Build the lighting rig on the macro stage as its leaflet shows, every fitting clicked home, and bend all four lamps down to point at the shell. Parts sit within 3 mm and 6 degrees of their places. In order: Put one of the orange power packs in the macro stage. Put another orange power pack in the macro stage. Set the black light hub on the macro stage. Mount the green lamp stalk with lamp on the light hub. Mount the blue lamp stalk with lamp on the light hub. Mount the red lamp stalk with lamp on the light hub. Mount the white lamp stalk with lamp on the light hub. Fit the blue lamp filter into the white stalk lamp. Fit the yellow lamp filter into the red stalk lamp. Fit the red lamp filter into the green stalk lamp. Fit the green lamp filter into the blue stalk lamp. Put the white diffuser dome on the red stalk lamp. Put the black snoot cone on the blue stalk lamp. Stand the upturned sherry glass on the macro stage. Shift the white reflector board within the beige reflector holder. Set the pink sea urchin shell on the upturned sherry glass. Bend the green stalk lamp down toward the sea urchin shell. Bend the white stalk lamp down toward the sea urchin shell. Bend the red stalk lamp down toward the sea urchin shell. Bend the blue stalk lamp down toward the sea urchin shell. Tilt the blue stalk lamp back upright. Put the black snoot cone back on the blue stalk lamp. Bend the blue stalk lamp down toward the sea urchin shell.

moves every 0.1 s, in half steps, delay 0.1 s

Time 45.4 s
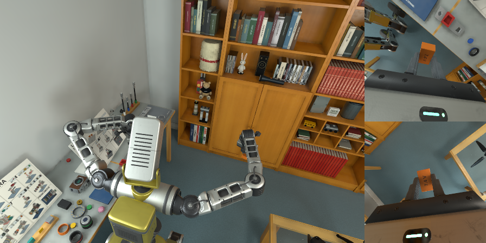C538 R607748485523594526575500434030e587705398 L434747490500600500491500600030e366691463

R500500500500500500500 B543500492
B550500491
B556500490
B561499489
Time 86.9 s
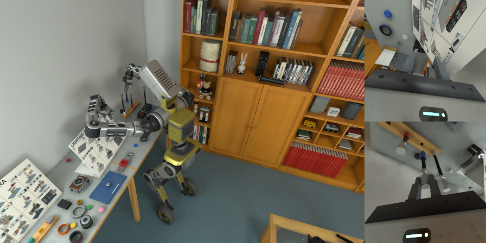C538 R382748665470594485544500410021e465707649 L370752568511594533405500532045e382702480

R566446531
R586484539498500501500
R595512543
R596528542
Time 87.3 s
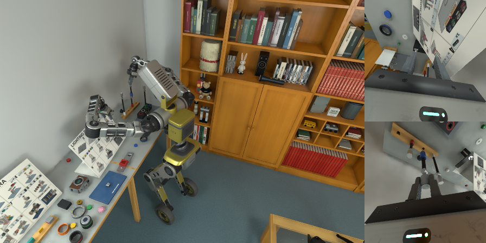C538 R394735671469594486544501410021e477701657 L370752568511594533405500532045e382702480

R596536540
R593534540e592516533
R589528528e589512524
R582526514
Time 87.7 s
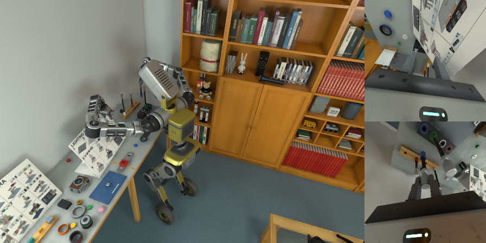C538 R414742680469594485544500410021e499705667 L371752568511594533405500532045e382702480

R552542496
R519562484
R501566484
R499552494
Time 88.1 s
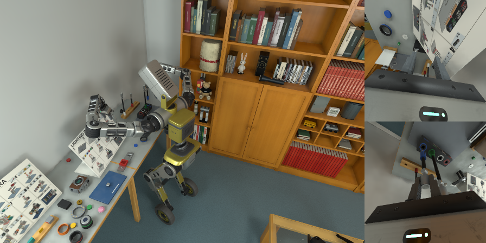C538 R426751680469594485544500410021e512709670 L371752568511594533405500532045e383702480

R500528500
R500510500
hold
hold
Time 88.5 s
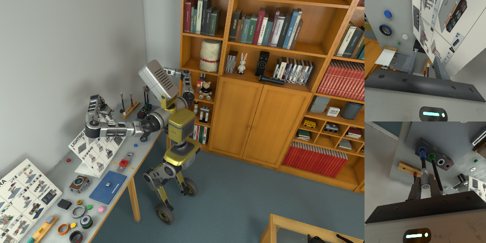C538 R426758679469594485544500410021e512712670 L371752568511594533405500532045e382702480

R498506501
R496514500
R497518499
R500518500
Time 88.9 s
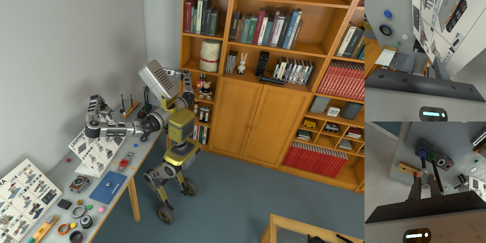C538 R425760679469594485544500410021e512713670 L371752568511594533405500532045e382702480

hold
R500514500
hold
hold
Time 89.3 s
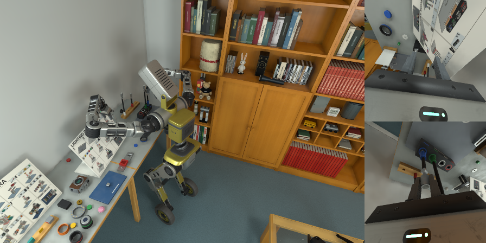C538 R425762679469594485544500410021e512713670 L371752568511594533405500532045e382702480

R499508498
R500520500
R500526500
R502528499498500501500
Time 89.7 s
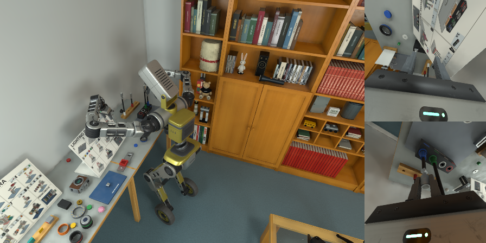C538 R425763679469594485544501410021e512714670 L371752568511594533405500532045e383702480

R502530499
hold
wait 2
R498520501
R498512501
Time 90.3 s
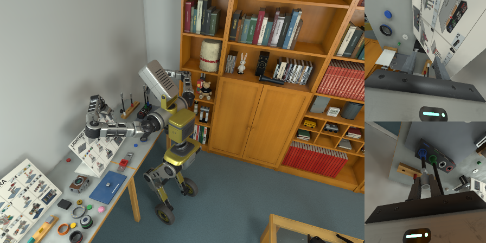C538 R426764679468594485544501410021e513714671 L371751568511594533405500532045e382702480

R498502501
R498494501
hold
hold
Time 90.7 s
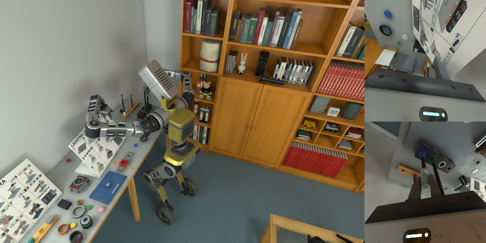C538 R425764679469594484544500410021e513714670 L371752568511594533405500532045e383703480

R498494501500498500515
hold
hold
hold
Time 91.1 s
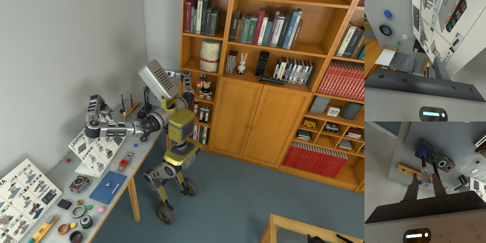C538 R425763679468594484545500411036e513714670 L370751568511594533405500532045e383702480

R500496500 L500498500
R500480500 L500482500
R500462500 L500460500
R506452508 L500440500
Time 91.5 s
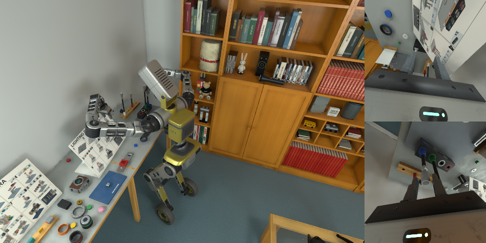C538 R425760679469594484545500411036e512714670 L370749568511594533405500532045e383702480

R517454520 L500430500
R534470543 L501440502
R549488564 L501456502e505478506
R556498577 L500478500
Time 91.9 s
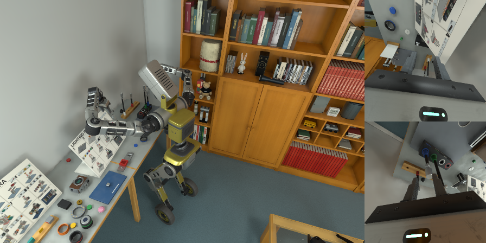C538 R430752686469594484545500411036e514711670 L371736568511594533405500532045e383698481

R559498578 L500492500
R558500576
R556500572
R545500560
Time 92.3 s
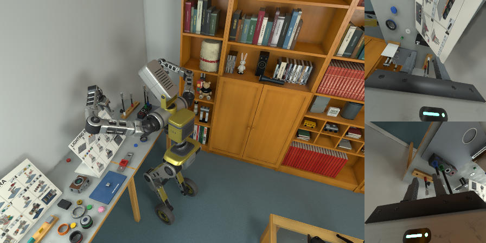C538 R443752702469594484545500411036e518712670 L371734568511594533405500532045e384696482

R531498542
R516500523
R506500508
hold
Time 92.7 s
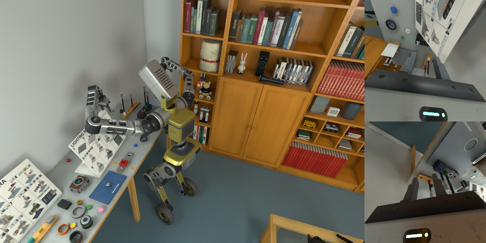C538 R449752710469594484545500411036e518713670 L371734568511594533405500532045e384696482

hold
B500500501
B498500510
B496500526
R496498497 B493500543
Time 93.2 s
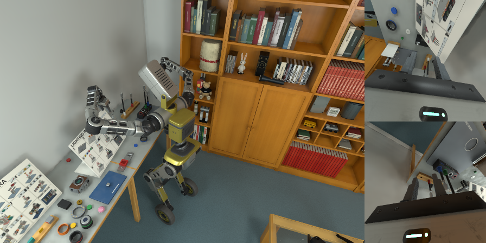C538 R446752709469594484547500411036e517712670 L371734566511594533405500530045e385696481

L498500496 B492500556
R497500497 B491499564
B490499565
L502500499 B491499560
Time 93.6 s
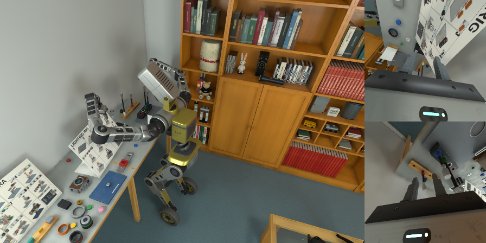C538 R421751696472594479561500421036e500712671 L372734542505594534401500513045e399696463

B493500549
R500500502 B495500534
L498500502 B497500515
R505500503 L499500504
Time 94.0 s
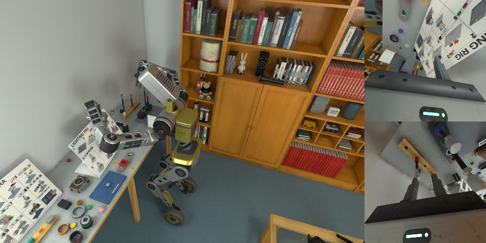C538 R404751684476594475571500429036e483712669 L375734525500594535400500500045e415696448

hold
L500500502
hold
hold
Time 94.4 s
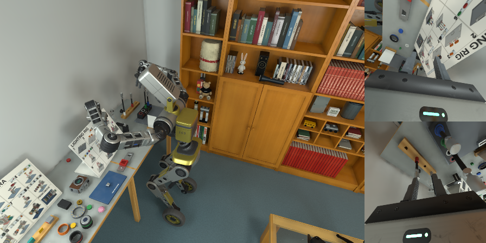C538 R405751685475594475570500429036e484712669 L375734526500594535400500501045e415696448

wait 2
E508501
E517503
E521504
hold
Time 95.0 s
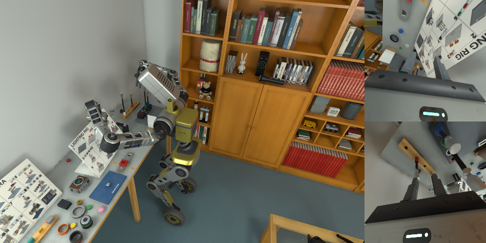C538 R405751685475594475571500429036e484712669 L376734526500594535400500501045e415696448

hold
hold
hold
hold
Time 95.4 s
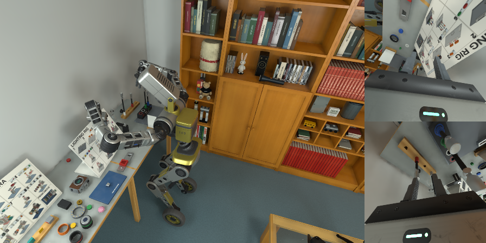C538 R405751685475594475571500429036e484712669 L376734526500594535400500501045e415696448

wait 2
R476504496506502496505
R449508492511506489500
R425512488515508483500
R421516487517508483500
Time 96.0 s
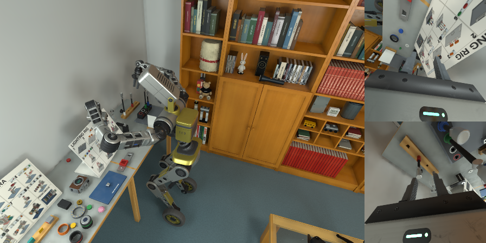C538 R398753684480596481569500427041e477711666 L376734526500594535400500501045e415696448

R441528489513506487500
R470538497507504493500
R490528501
hold
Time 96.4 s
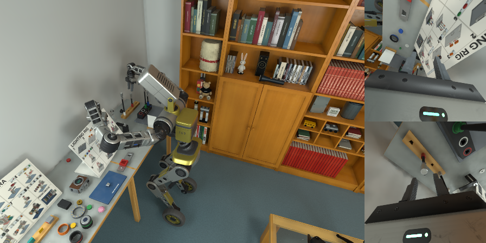C538 R388759682487598488566500425041e459712656 L375734526500594535400500501045e415696448

hold
hold
R498520500
R498542500
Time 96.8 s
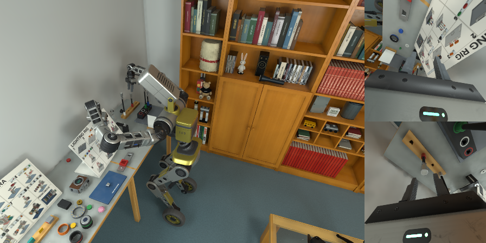C538 R388759682487598489566500425041e459712656 L376734526500594535400500501045e415696448

R498554500
R500552500
R500542500
R500530500
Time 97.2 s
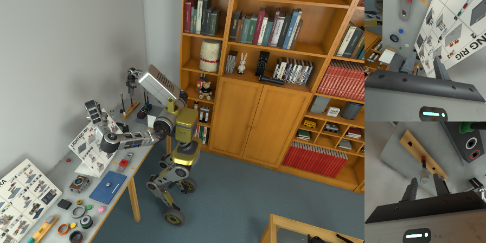C538 R387770682487598489566500425041e460717657 L376734526500594535400500501045e415696448

R500516500
hold
hold
hold
R500500500500500500460
